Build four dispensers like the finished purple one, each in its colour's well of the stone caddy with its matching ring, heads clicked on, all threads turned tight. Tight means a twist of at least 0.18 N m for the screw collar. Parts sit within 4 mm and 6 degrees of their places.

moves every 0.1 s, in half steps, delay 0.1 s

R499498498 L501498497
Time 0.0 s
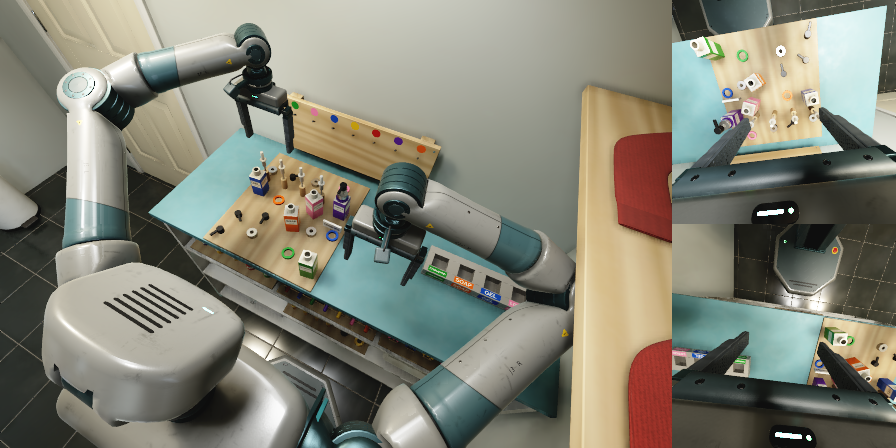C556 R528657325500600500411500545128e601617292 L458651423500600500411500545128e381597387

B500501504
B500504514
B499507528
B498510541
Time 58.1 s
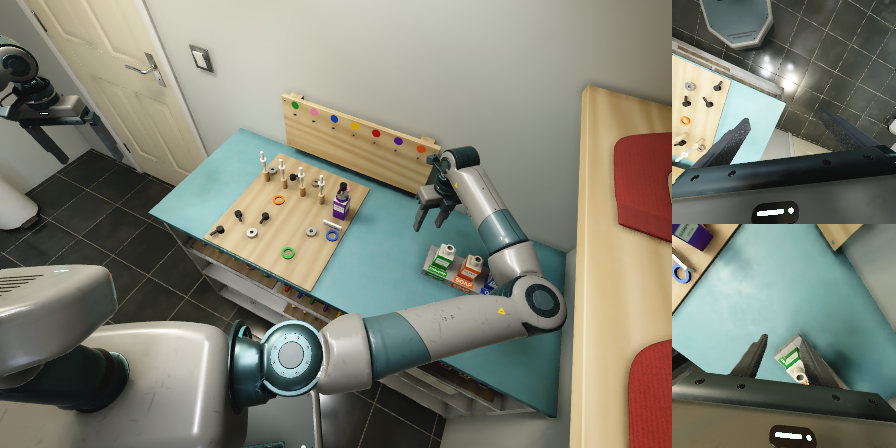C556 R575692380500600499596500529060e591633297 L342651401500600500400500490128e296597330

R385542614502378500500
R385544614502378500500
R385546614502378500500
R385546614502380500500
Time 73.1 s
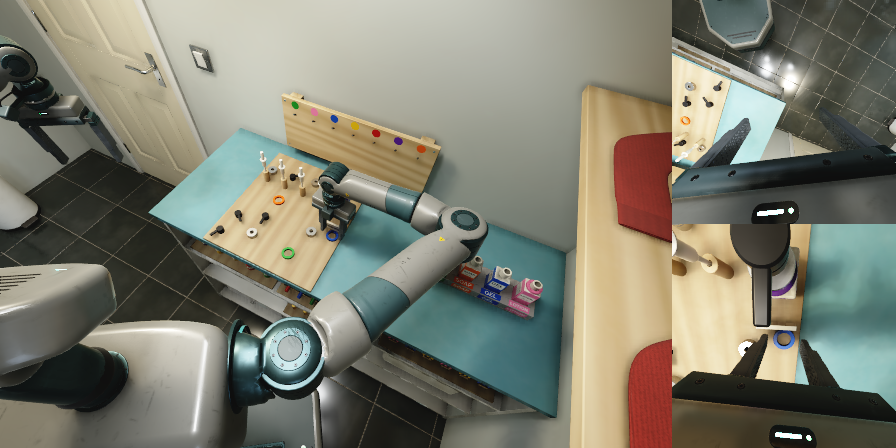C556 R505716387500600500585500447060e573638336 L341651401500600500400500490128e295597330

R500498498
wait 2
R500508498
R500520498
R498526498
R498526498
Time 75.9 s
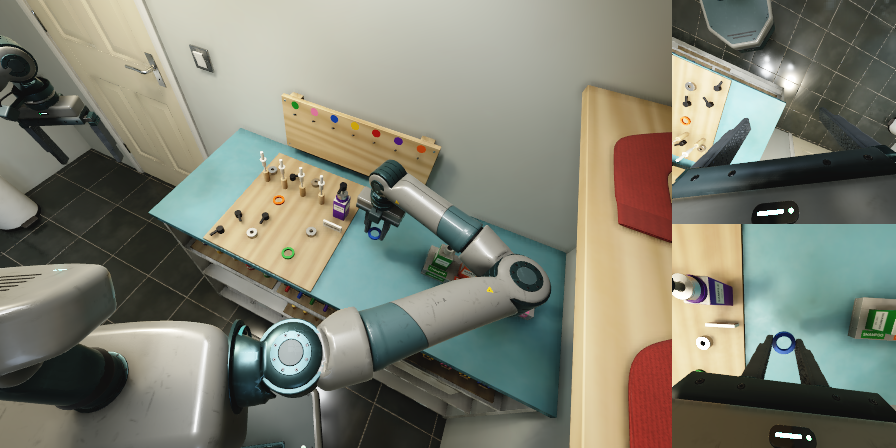C556 R541697374504600507585500447041e589633304 L342651401500600500400500490128e295597330

R658464438509500493500e525512360
R658462438511500493500e514518367 Le504506504
R656462438511500493500e508520372
R656462440511500493500e500520386
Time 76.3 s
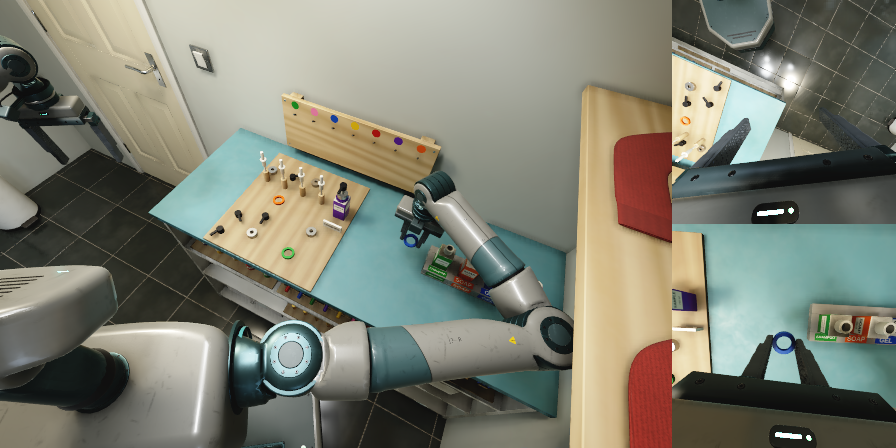C556 R567691365507599513585501447041e594635280 L342651401500600500400500490128e296597330

R656464438509500493500e497516397
R656464438509500491500e492520407
R656464438509500491500
R656464438509500491500
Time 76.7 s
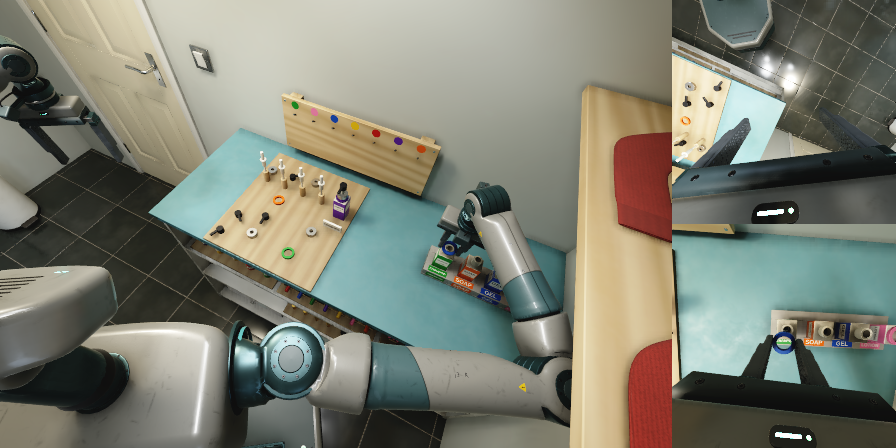C556 R596685354511598519585501447041e593639259 L342651401500600500400500490128e296597330

R656468438509502493500
R650482439509502493500e490512451
R638500444e491512461
R608526456507500495500e493512469
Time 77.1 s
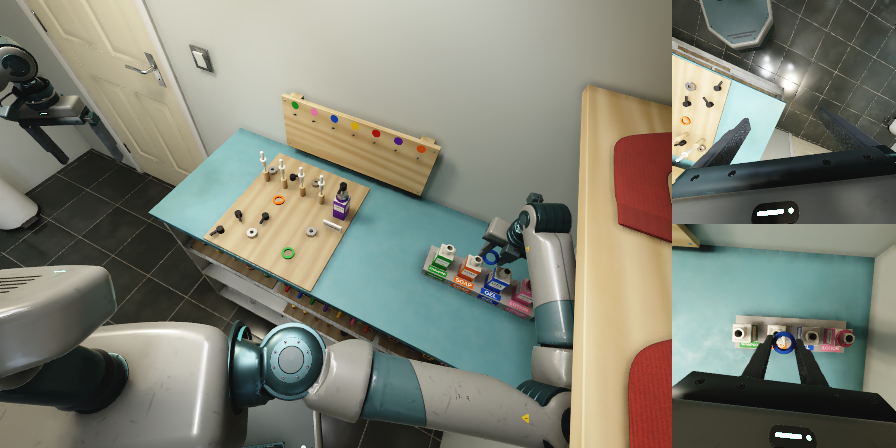C556 R618682346513597523585501447041e592640251 L342651401500600500400500490128e295597330

R577546469e494512477
R544548482
R521540490
hold
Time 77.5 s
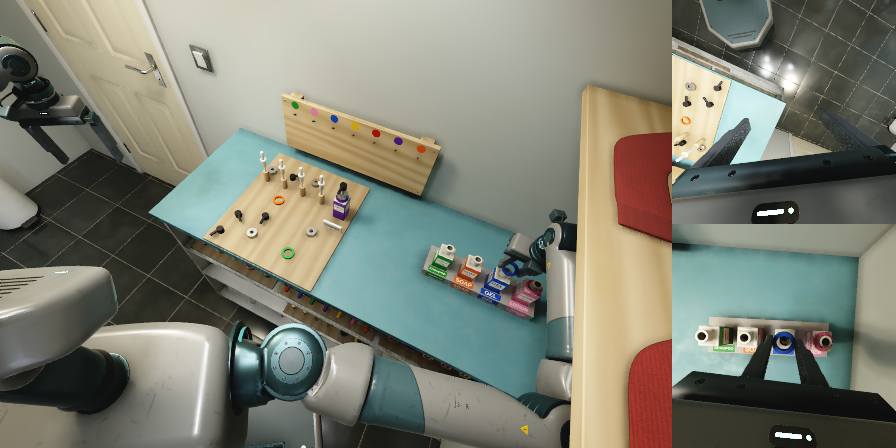C556 R630689341515596524585500447041e591642247 L342651401500600500400500490128e296597330

R500510496
hold
hold
hold
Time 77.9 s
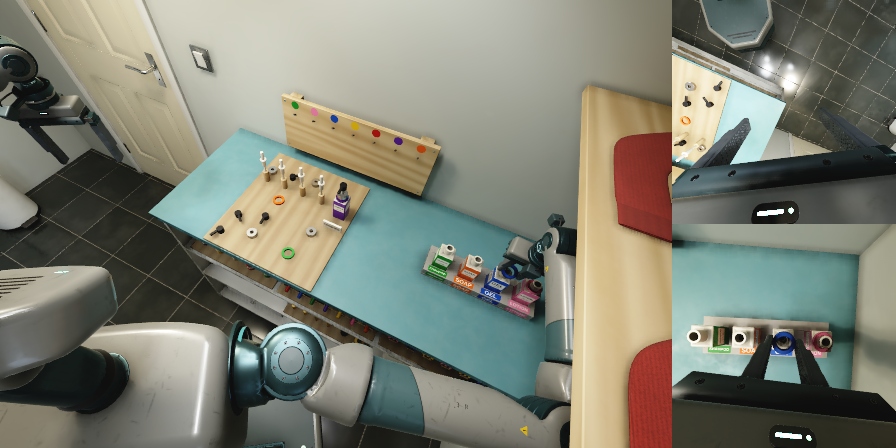C556 R631691341515596525585500447041e591642246 L342651401500600500400500490128e296597330

hold
hold
hold
R496496500
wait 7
R498500498
R498504498
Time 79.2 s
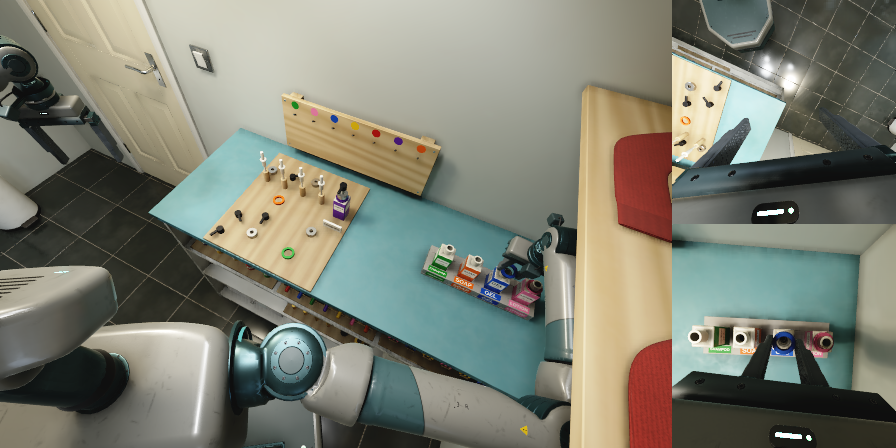C556 R630691341515596525585500447041e591642246 L342651401500600500400500490128e296597330

R500508498
R502506502
R504504504496500502500
R502502504485500509500
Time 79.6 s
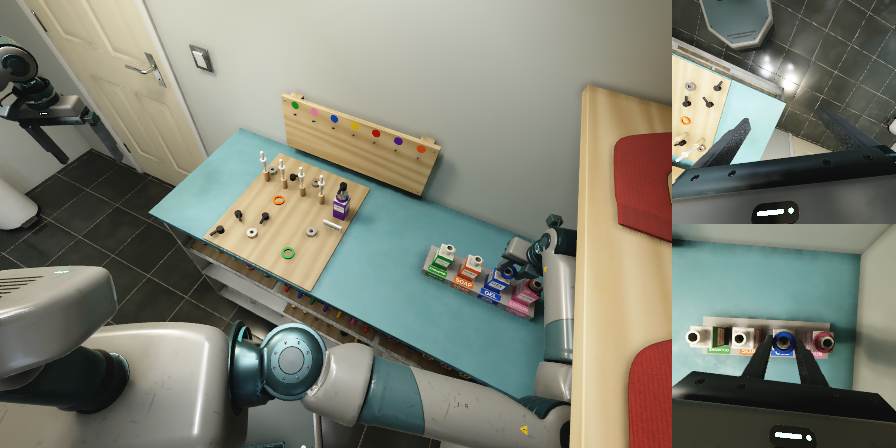C556 R631692341515596525585500447041e591642246 L342651401500600500400500490128e296597330

R500504502472500516500
R498504500466500521500
R496506500462500523500
R496506498470500517500
